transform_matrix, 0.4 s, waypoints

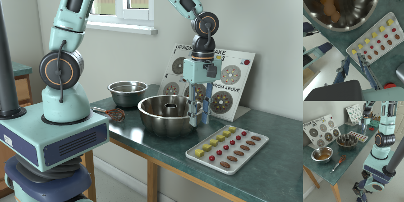R 311 -282 132, 1 -1 -100, 90 -43 1, 32. Base. Camera -386 -697 473, 71 62 -34, 66 -75 0
matrix: 0.427 0.904 0.014 0.311 0.904 -0.427 -0.005 -0.282 0.002 0.015 -1.000 0.132; gripper: 0.032
base: 0.000 0.000 0.000

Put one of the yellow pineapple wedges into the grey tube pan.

matrix: 0.330 0.944 -0.009 0.306 0.944 -0.330 0.004 -0.296 0.001 -0.010 -1.000 0.075
